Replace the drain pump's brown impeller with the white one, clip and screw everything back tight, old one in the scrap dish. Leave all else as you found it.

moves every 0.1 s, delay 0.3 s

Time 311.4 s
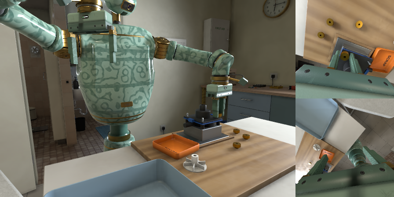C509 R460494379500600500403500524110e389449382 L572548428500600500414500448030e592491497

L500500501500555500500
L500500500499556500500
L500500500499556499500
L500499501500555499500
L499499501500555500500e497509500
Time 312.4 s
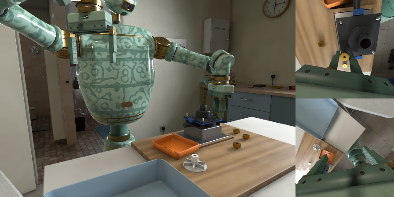C509 R460494379500600500403500524110e389449382 L572547428500600500483500599030e590498497

L500500500500555500500
L500500500499555500500e496510501
L500499501499555500500
L500499501500555500500
L500500501500556500500
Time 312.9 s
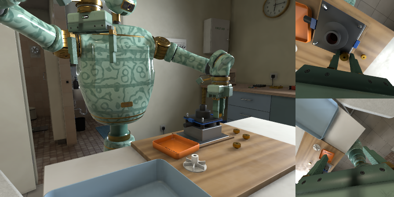C509 R460494379500600500403500524110e389449382 L572548428500600500582500557030e589501497

L500500500499556500500e494511500
L500500501499548500487
L500500501500511500500
L500500500501469500500
L499499500501448500500
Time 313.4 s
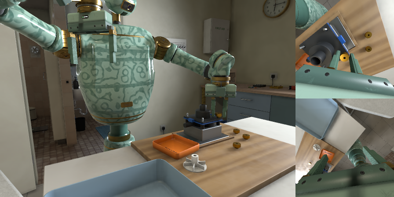C509 R460494379500600500403500524110e389449382 L572548428500600500592500460030e587506498

L500499500500444500500
L500499499500444500492e503494500
L501499499500444500500
L501499499500445500500
L501499499500444500500
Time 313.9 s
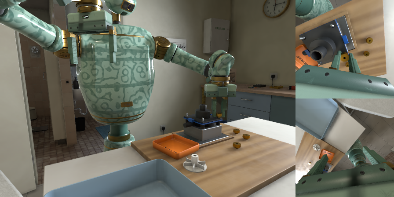C509 R460494380500600500403500524110e390449382 L572548428500600500600500492024e588503498

L502499499500444500500
L502499500500445500500
L502499500501445500500
L502499500501444500500
L503499500500443500500
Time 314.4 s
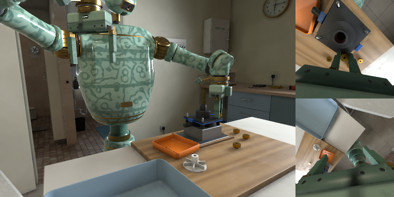C509 R460494379500600500403500524110e389449382 L571548428500600500550500587024e590500498

L503499501500445500500
L503499501501444500500
L502499502501444500500e501496499
L502499502501445500500
L502499502501445500500
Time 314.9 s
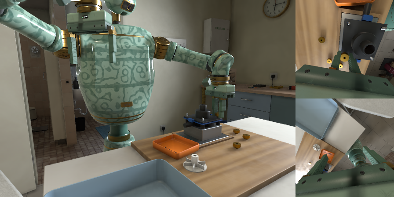C509 R460494379500600500403500524110e389449382 L571548428499600499453500588024e591496497

L501499502501444500500
L501499503501444500500
L500499503501445500500
L500499503501444501500
L500498502500444501500
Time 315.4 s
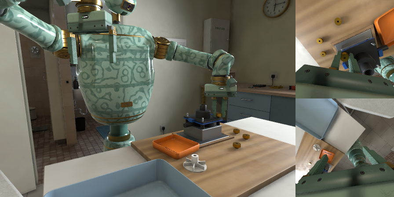C509 R460494379500600500403500524110e390449382 L572548428500600499400500505024e592493497

L499497502500444500500
L499497502500445500500
L499498501500445501500
L499498501500445501500
L499497501500448501500
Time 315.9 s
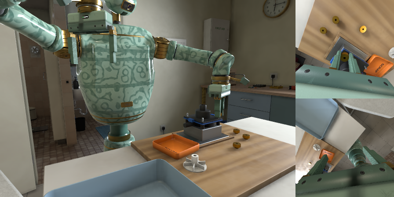C509 R461494379500600500403500524110e390449382 L572547428500600499444500417024e593489497

L499498500500467500500
L499498500500488500500
hold
hold
L499490500
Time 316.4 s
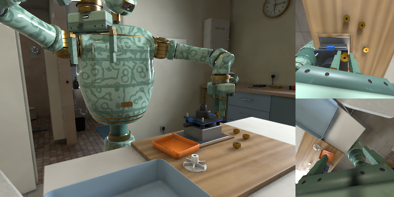C509 R461494379500600500403500524110e390449382 L572547428500600500528500404024e594486496

L499481499500501500500
L503479496500508500500
L510484491500516500500
L520499481500520500500
L527515472500520500500
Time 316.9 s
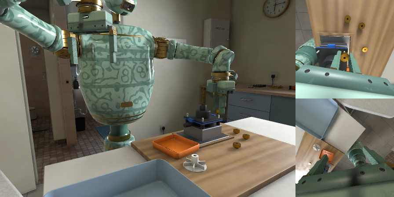C509 R461494379500600500403500524110e389449382 L572543428500600500530500404024e594484496

L531528469500520500500
L531535469500520499500
L528540472500520499500
L525542475499520499500
L519541482499520499500
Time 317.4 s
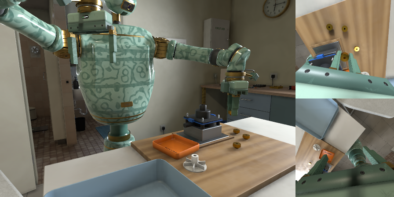C509 R461494379500600500403500524110e389449382 L583545417499600500497500400024e592487488

L512536489499520499500
L505525496499520499500
L501516499499519500500
L500508500499512500500
L500503500
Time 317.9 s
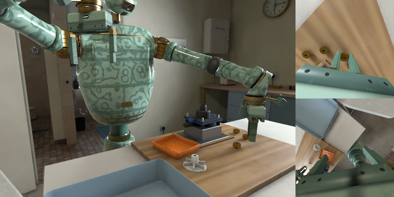C509 R461494379500600500403500524110e389449382 L595565406500600500461500408024e583498476

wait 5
L500500500500500500500
hold
hold
hold
L500500500500500500512
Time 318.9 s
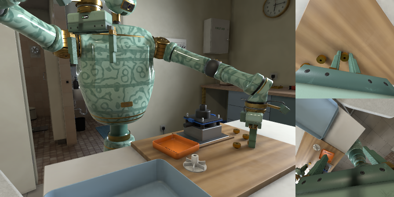C509 R460494379500600500403500524110e389449382 L596569405500600500445499417024e582501475

hold
hold
hold
L500496501500503500500
L500490501500510500500
L499481502500516500500
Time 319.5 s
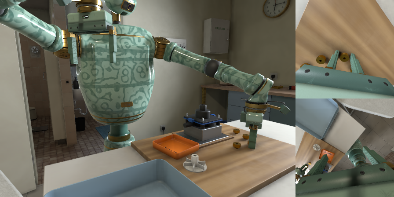C509 R461494379500600500403500524110e389449382 L596569405500600500445500417036e582501475

L494471504500519500500
L489463509500520500508
L481460514499520500500
L475462519500520500500
L471464522500520500500
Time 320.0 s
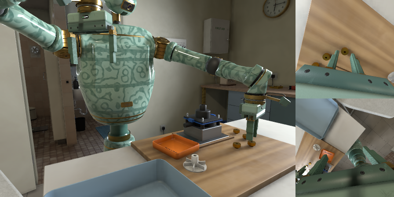C509 R461494379500600500403500524110e389449382 L594560407500600500426500432036e584498477

L468466524500520500500
L466469525500520500500
L465471526501520500500
L464474527501520501500
L464477527501520501500
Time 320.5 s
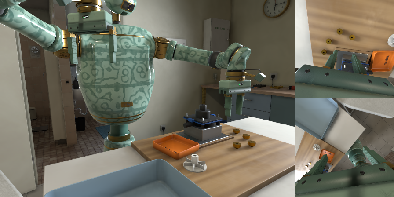C509 R461494379500600500403500524110e389449382 L579541417501600499407500464044e591490487

L465484526501520500500
L470492523501520500500
L480501515501520501500
L490506507501522501500
L496505502500530500500
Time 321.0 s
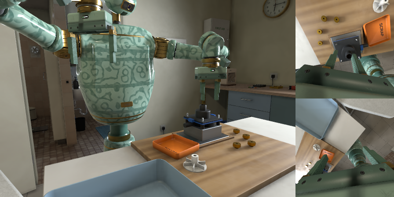C509 R460494379500600500403500524110e389449382 L560530430501600499400501500044e593484493

L499502501500537500500
L500500501500540500500
L499500501500540500500
L500500500500540500500e497510499
L500500500500534500500
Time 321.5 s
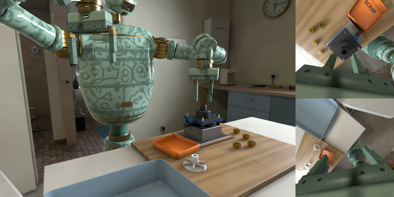C509 R460494379500600500403500524110e390449382 L556532433500600500414500551044e593486494

L500500500500519500500
hold
hold
hold
hold
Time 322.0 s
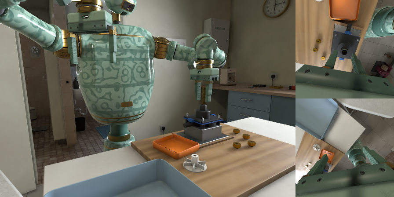C509 R461494379500600500403500524110e389449382 L556532433500600500453500588044e592490494

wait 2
L501505501
L501511501
L501516500
L500517500
L500515500
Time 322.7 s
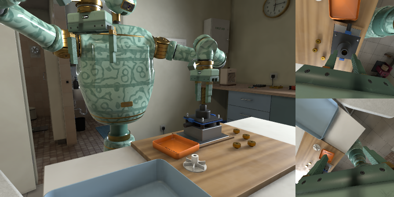C509 R460494379500600500403500524110e389449382 L557534433500600500452500588044e592491494

L500511501
L499506501
hold
hold
L500499500500500500460
